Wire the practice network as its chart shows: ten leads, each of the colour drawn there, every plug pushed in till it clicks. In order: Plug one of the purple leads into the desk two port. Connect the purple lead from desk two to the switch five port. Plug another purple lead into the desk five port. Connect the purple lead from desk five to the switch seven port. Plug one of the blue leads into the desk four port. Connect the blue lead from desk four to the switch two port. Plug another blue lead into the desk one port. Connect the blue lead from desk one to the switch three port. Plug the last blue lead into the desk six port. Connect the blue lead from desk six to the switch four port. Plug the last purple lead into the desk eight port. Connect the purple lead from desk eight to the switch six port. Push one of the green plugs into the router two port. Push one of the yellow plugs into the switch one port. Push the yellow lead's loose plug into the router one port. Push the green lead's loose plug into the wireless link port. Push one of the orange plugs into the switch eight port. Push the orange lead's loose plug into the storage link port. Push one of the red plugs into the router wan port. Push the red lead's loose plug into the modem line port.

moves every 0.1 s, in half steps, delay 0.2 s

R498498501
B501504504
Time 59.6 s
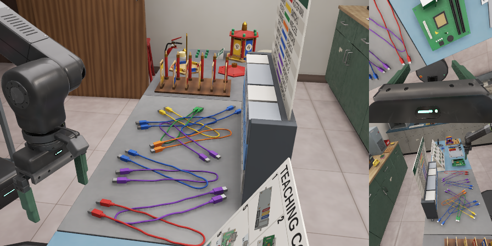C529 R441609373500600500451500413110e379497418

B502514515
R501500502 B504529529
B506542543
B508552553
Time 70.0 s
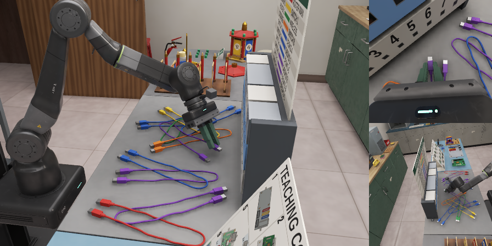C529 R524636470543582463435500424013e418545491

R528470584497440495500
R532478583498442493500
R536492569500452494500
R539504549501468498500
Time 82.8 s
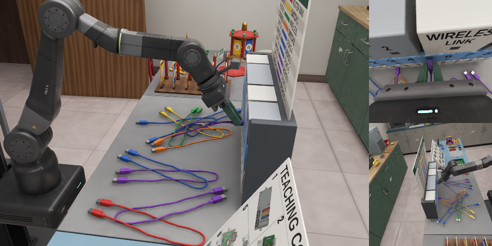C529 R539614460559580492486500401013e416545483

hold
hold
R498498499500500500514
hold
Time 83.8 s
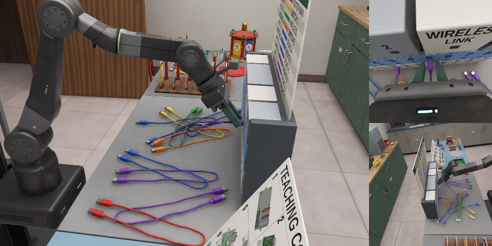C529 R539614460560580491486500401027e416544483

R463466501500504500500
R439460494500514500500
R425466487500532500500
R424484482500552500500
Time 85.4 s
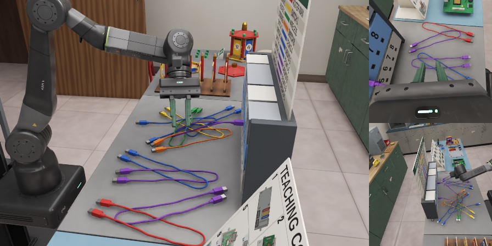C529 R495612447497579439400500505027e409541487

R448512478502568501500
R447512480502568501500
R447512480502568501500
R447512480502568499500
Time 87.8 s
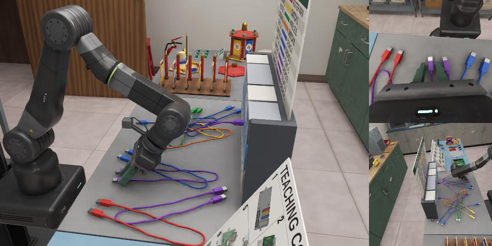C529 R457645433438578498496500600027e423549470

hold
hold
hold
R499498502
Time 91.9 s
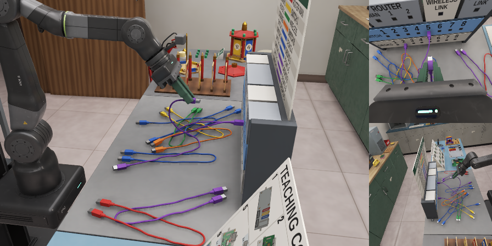C529 R505599465561579491486500401013e379535484

hold
hold
hold
R507508489
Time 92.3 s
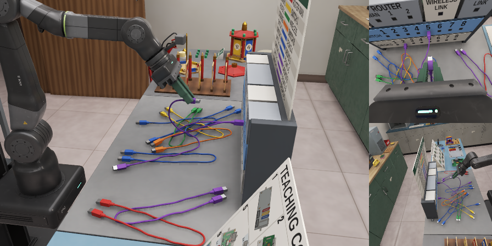C529 R505599465561579491486500401013e379535484

R516520479
R525534476
R533542478
R538546481
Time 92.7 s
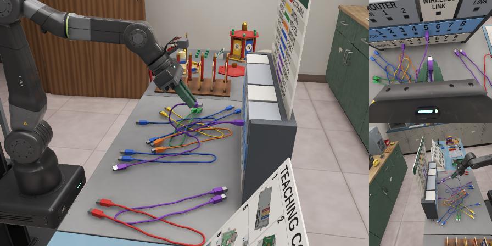C529 R507602462561579491486500401013e381535484

R539546485
R540546490
R541548492
R541548494
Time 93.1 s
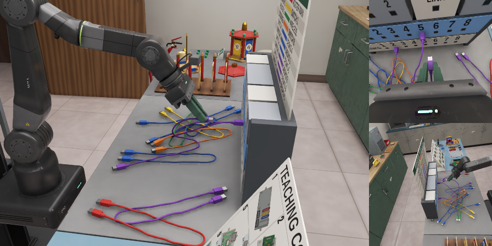C529 R515612459561579491486500401013e392537483

R538548496
R537548499
R534548503
R533542509
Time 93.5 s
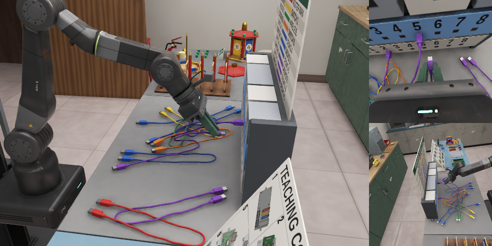C529 R524622457561579491486500401013e404540482

R530534512
R525520515
R517508515
R508502510
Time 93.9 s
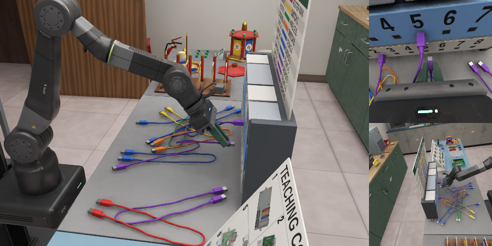C529 R532631460561579491486500401013e415544483

hold
R499498502
hold
hold
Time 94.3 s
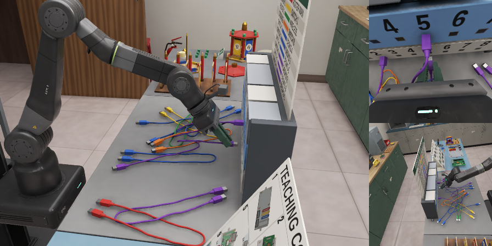C529 R533632461561579491486500401013e416545483

hold
hold
hold
hold
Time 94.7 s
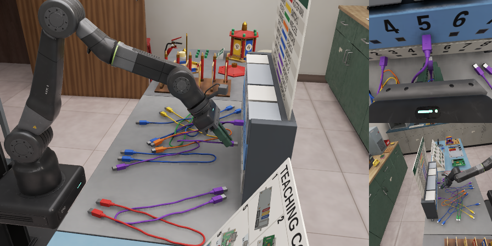C529 R533632461561579491486500401013e416545483

R501498498
R505498497499500502500
R509500498
R511500499
R511498499
R511498499
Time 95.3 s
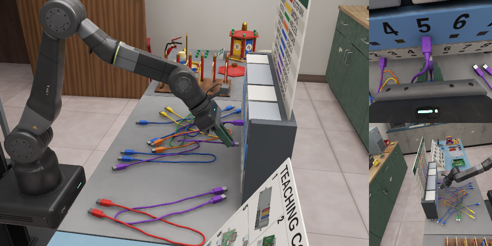C529 R534632461560579491486500401013e418545483

R509498496
R509498496
R513498497
R513500497
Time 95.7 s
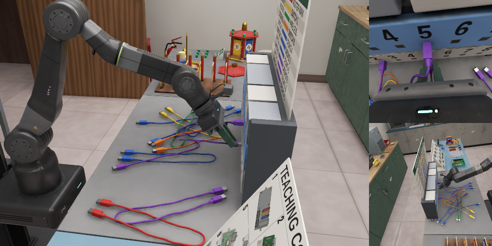C529 R537632460561579491486500401013e419546483

R513500497
R515500498
R518500496
R519500497
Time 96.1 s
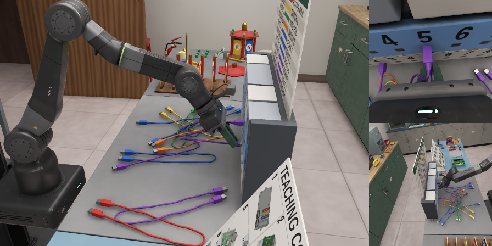C529 R538632460560580491486500401013e421547483

R518500496
R515500498
R511500499
R506500500
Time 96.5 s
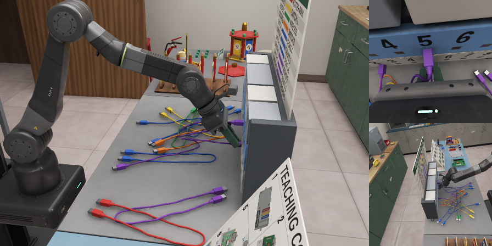C529 R539632460560580491486500401013e422547483

R500500500
R496498499
R496498499
hold
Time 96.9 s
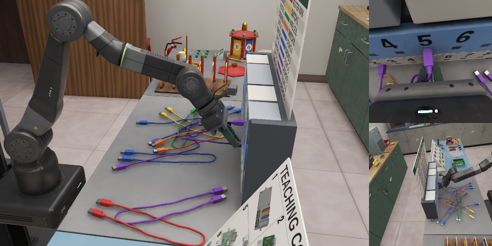C529 R539632460561579491486500401013e421547483

hold
hold
R496498501
hold
R494498500
hold
hold
R498498499500500500500
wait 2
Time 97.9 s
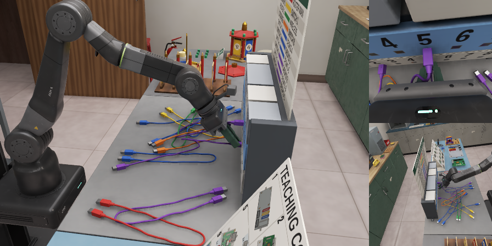C529 R539632460561579491486500401013e421547483

hold
R498498501500500500513
hold
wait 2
R496496499
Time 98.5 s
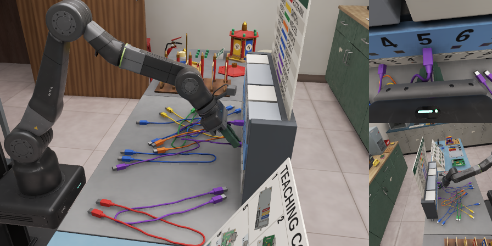C529 R539632460561579491486500401026e421547483

R485484500499500502500
R470468503
R455444507
R442428508
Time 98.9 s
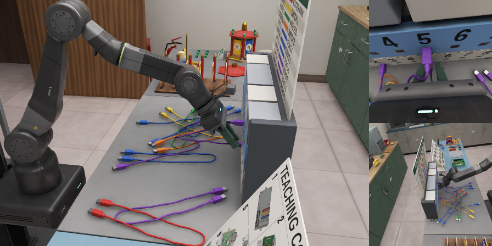C529 R537630460561579491486500401026e417545483

R430420506
R421424502501506502500
R416438499501522502500
R417458495501540502500
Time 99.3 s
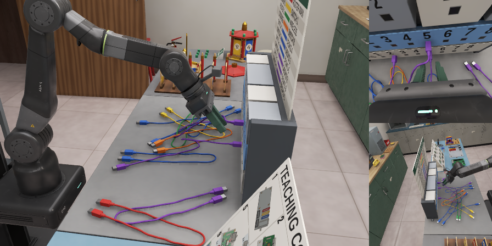C529 R524615462561579491486500401026e400539483

R425480493501556502500
R436498492501564504500
R444512492501566504500
R447516490501566502500
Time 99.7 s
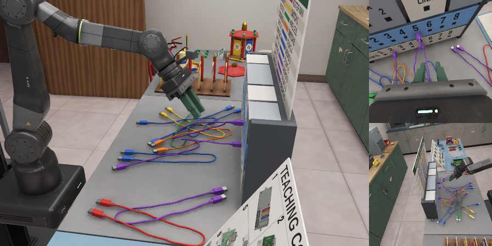C529 R509607461555580477461501408026e389536484

R447516488501568502500
R447516488503568503500
R449516491504568501500
R449514489504566501500
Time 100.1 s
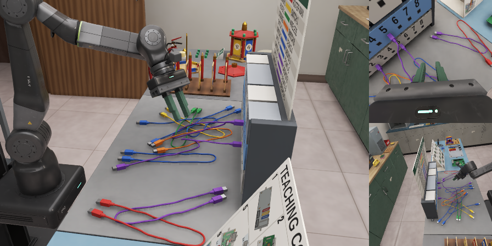C529 R497610458536581455422500437026e389536486

R449514489504566501500
R447514488504568501500
R447512488504568501500
R447512488504566501500
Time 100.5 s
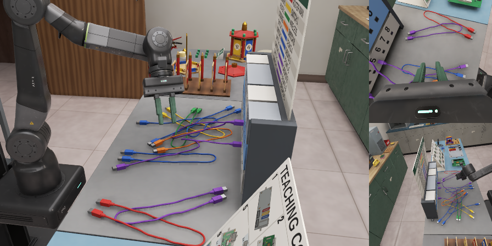C529 R485614456507583445401500488026e395538487

R449510489504566499500
R447512488502566499500
R447516488502566499500
R449522491502566499500
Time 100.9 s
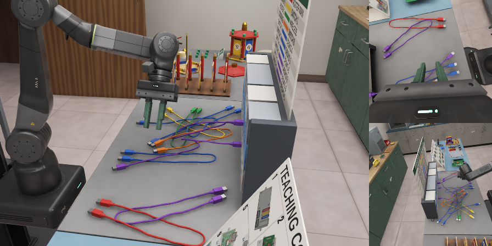C529 R476616454484585449405500531026e398538487

R449530489502566499500
R447542488502564499500
R445556488502558499500
R451566491502546499500
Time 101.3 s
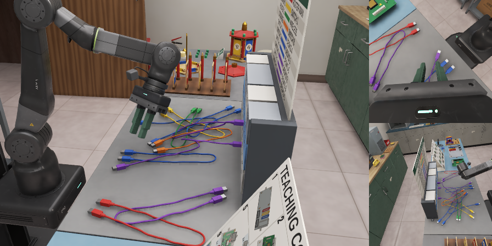C529 R463622451461586467435500576026e402539484

R469558494501526498500
R488542499
R498520501
R498506499500500500500
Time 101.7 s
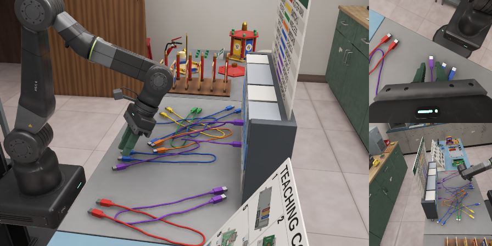C529 R455634449454587479459500591026e403540482

hold
hold
hold
hold
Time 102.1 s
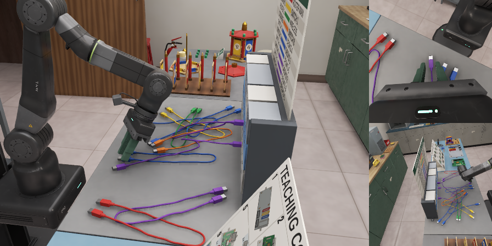C529 R455637449454587480459500591026e405540482

R501498502
R501500502
hold
R500500500
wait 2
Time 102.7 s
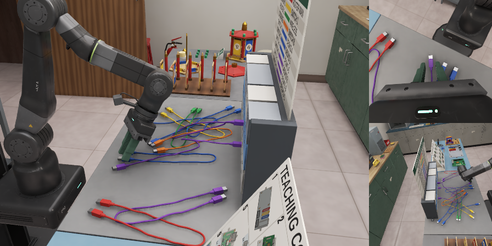C529 R456637450454587480459500591026e405540482

R496506499
R490516497499502502500
R489528495498504506500
R491534496497504505500
R492530498497502503500
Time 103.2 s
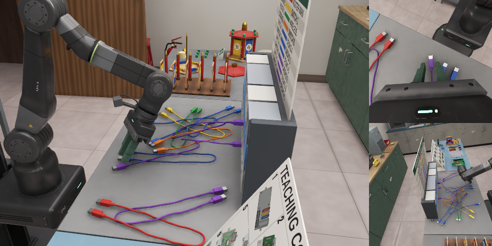C529 R455638449454586480459500591026e406540482

R494522498499500502474
R498512499
hold
hold
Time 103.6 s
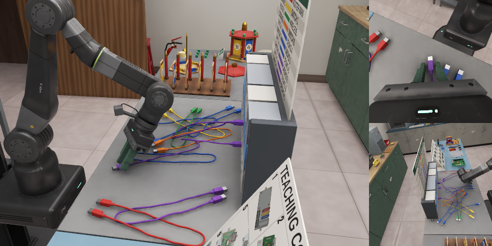C529 R453645449451584479461500592026e410542481

hold
hold
hold
R501488502
R505472503
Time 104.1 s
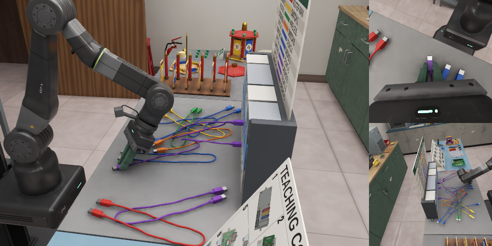C529 R454645449451584479461500592013e411542481

R515448504
R530424504500498500500
R543410501500484500500
R552408497500466500500
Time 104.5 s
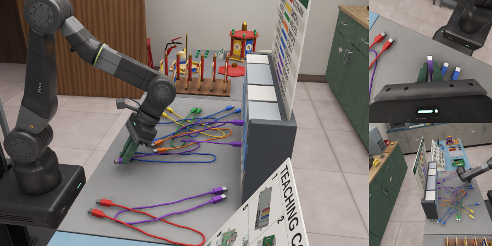C529 R457635449451585479460500592013e408541482

R557422496500450500500
R553444495500438500500
R551464495500432500500
R550478492498432499500
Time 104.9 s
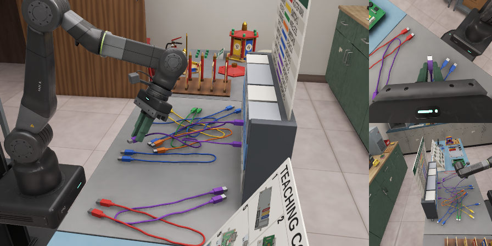C529 R468620449459585467437500578013e407541483

R552486491498432499500
R552490491500432500500
R552490491500432500500
R552488491501432498500
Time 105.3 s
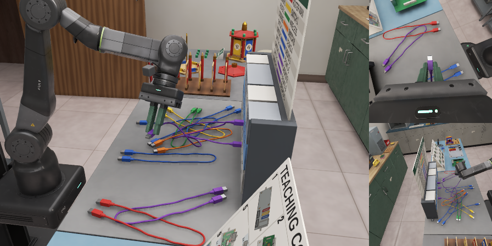C529 R480615447483584449405499532013e403540485

R552486493501432498500
R552486491500432500500
R552486491500432500500
R552486491501432498500
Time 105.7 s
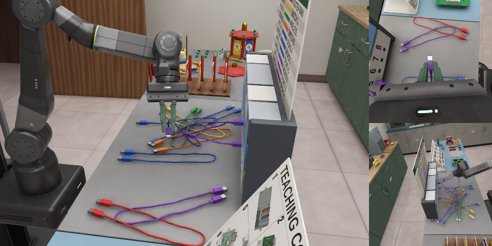C529 R492613445509585447402499482013e399539485

R552486491501432498500
R552486491500432500500
R554486491500430500500
R556488492500430500500
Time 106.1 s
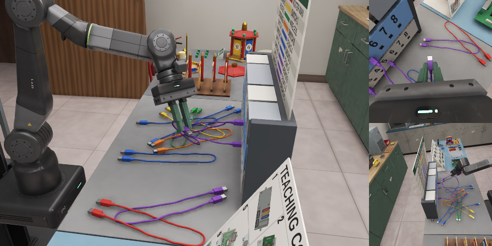C529 R502610443531585457419500442013e397538484

R558490490500432500500
R560494491500432500500
R565504490500440500500
R571518490500452500500
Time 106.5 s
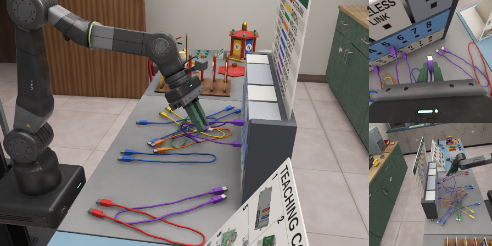C529 R515608442548585477457500410013e399539481

R564524492500470500500
R545524493
R521514497
hold
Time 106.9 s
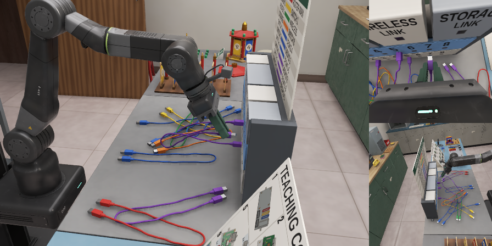C529 R530613439552585493486500401013e414544476

hold
hold
hold
hold
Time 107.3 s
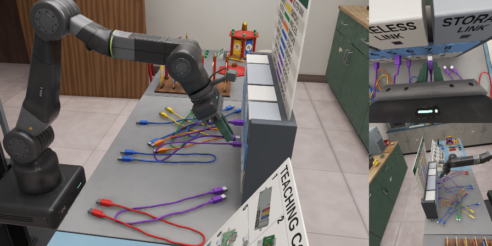C529 R530614439552585493486500401013e415544476

R500498500
R504500499
R509500498
R511500499
R509498498
R511498499
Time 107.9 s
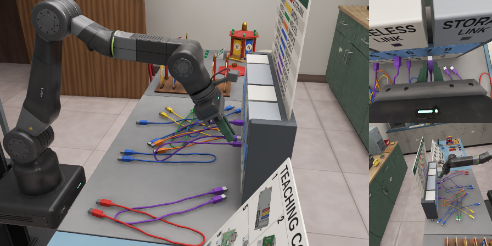C529 R532614439552585493486500401013e416545475

R511498499
R511500499
R511500499
R513500499
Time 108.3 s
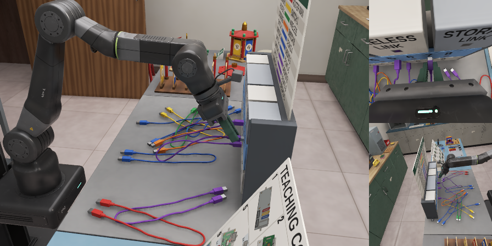C529 R534614439552585493486500401013e418546475

R513500497
R515500498
R513502497
R515502498
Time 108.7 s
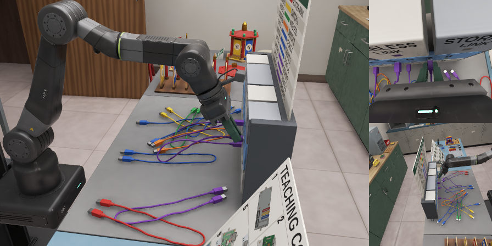C529 R535614438552585493486500401013e420547475

R518502496
R515502498
R511502499499500496500
R506500500
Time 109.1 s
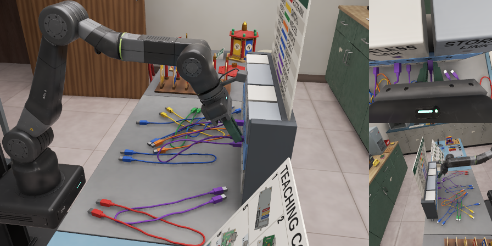C529 R536614438551586493486500401013e421547474

R500500500
R498500501
hold
R498500501
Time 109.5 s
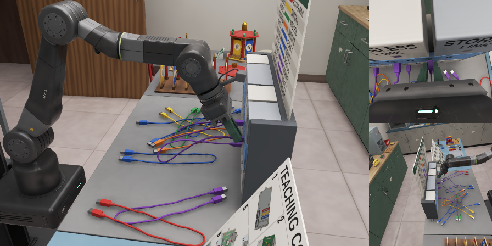C529 R536614438552585493486500401013e420547475

hold
hold
R498500501500500500512
hold
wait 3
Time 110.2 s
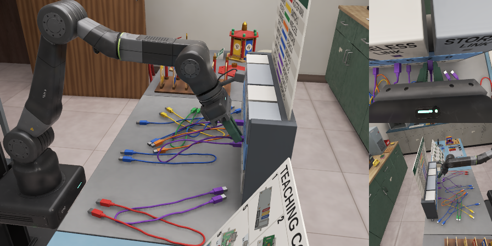C529 R536614438553584492486500401013e419546475

hold
R496494499
R487482501
R479468509
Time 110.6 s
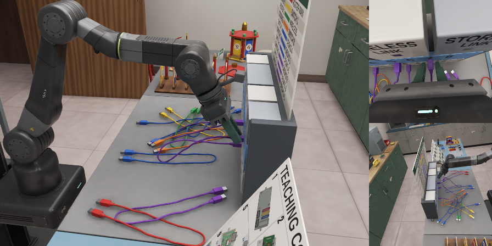C529 R536614439553585493486500401025e419546475

R472458528500498500500
R474458551500496500500
R487474581499490498500
R500492601499482496500
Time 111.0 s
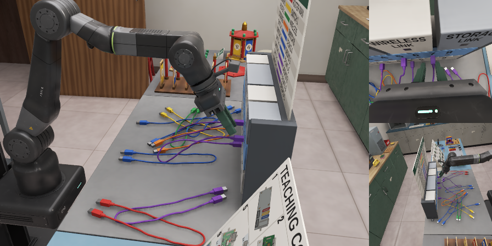C529 R531607442553585493487500401025e415544476

R512498613500476494500
R516498612500472492500
R518502612503470490500
R517510610503470490500
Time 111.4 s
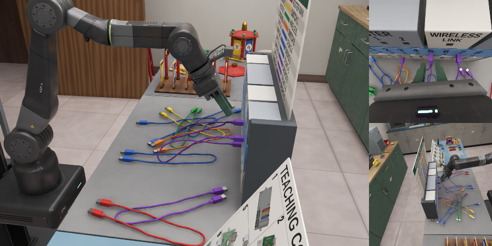C529 R532605464556583500501499400025e410542482

R514530605502470492500
R513546601502472492500
R511548600502472492500
R510542604504472493500
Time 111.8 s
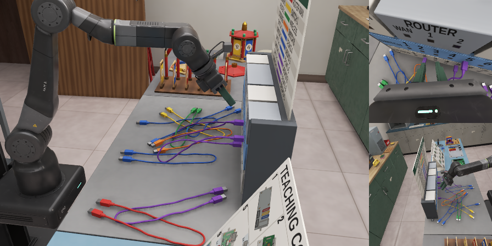C529 R536610487560579514522500403025e410542486

R509532606504472493500
R511526608504472493500
R508522610504470493500
R505520607504472493500
